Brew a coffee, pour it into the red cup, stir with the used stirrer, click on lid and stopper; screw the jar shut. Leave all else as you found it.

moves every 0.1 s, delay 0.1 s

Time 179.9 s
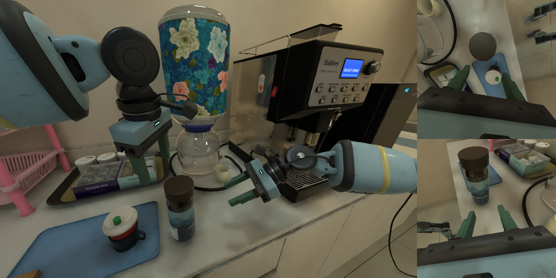C522 R516578331416554500489484598050e625543290 L470546317497598519483518403067e413512261 E483522

R537485507518506476500e511492484 L487492493507460492495e486490485
R541483509518507476500e511503487 L488494494508460489500e485492485
R542482509517507477500e509504489 L488494494509457488495e484491482
R537482507515505480500e506502493 L488493494509455487500e483499487
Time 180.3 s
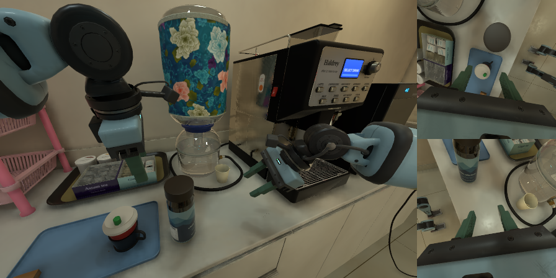C522 R532571334440576524490463592050e630539282 L464543314496596528545527415057e406508254 E483522

R531486505513505482500e503501496 L487494494509455486495
R533486506514505481500e503500496 L486494494509457486500e485503491
R537482506516506479500e502499497 L486494493509459488500e487504493
R534483505514506481500 L489496494507467490500e491501493
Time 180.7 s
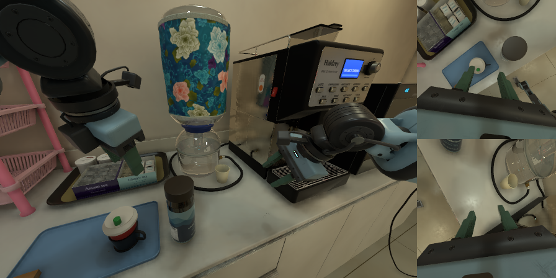C522 R548564336466582545484447583050e633540279 L458540311493592538591522464052e400507249 E483522

R526487503510504486500 L492496496505476493500
R515493502505502492500 L496498498503487496500
L499499500501496499497
R500500500500500499500 L500501500500500500497
